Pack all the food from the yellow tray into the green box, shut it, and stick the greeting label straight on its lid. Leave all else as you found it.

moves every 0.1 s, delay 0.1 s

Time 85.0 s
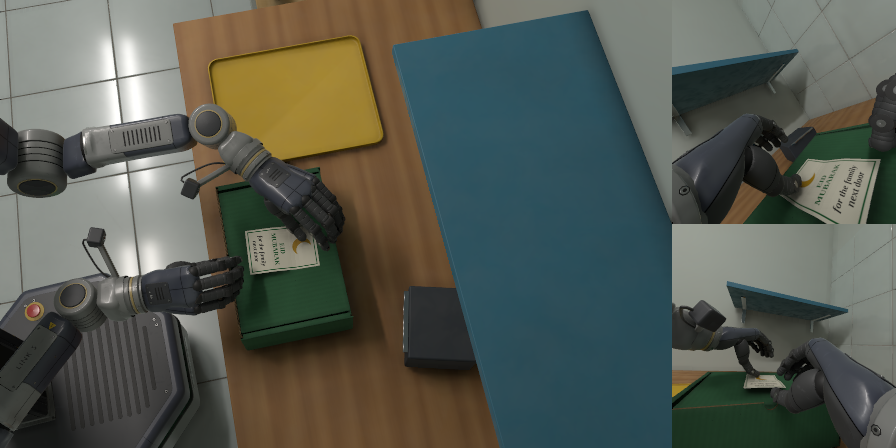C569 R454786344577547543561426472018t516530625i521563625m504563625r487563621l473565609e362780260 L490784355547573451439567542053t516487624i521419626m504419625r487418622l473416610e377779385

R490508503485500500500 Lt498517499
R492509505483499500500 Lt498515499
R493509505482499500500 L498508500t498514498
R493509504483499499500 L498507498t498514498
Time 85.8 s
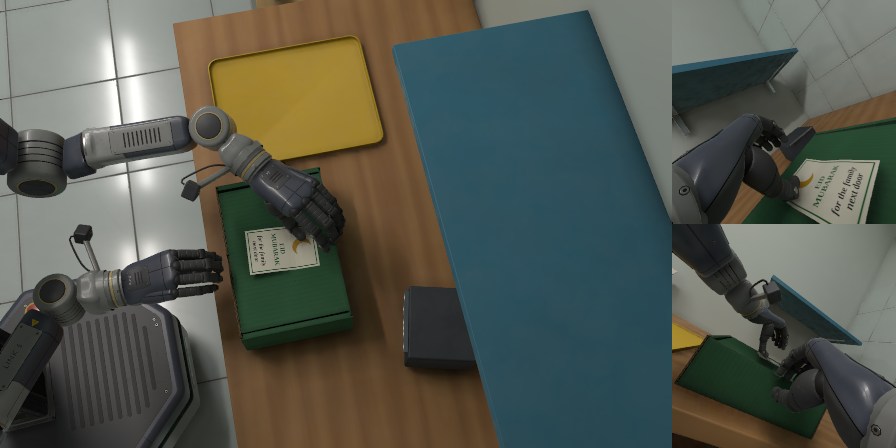C569 R448797347577561518560421511018t515530625i521563625m504563625r487563621l473565609e363781261 L490785353547574452438567542055t512489621i521419626m504419625r487418622l473416610e377779385

R506515501 L485507490
R505509501 L478506490t504510501
L474505491
L474505492t505510501
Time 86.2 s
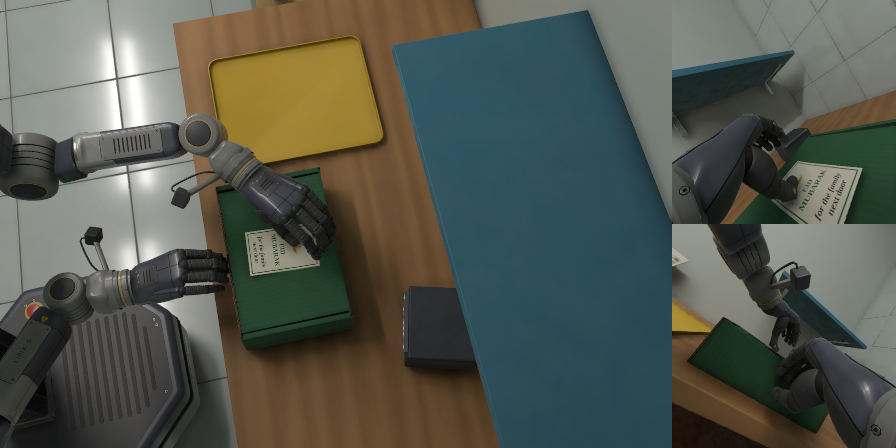C569 R449801347578561516560421513017t515530625i521563625m504561624r487563621l473565609e364781263 L484785350547574452439567542054t513488621i521419626m504419625r487418622l473416610e370782384

Rm499503501 L474506492
Rm499504502 L474505493t504510500
L477503494t503510500
Rm500505502 L483501495
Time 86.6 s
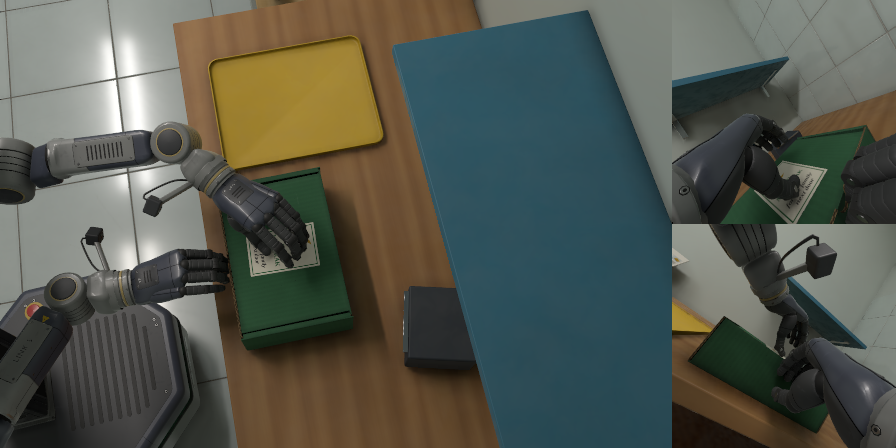C569 R449801347578561516559421513017t515530625i521563625m504562625r487563621l473565609e364782263 L473785347547574452439567542055t516489622i521419626m504419625r487418622l473416610e360784383

L495494496
L509487497t501507500
R502501499m500504501 L527486499t500501501
L541491500t498493502
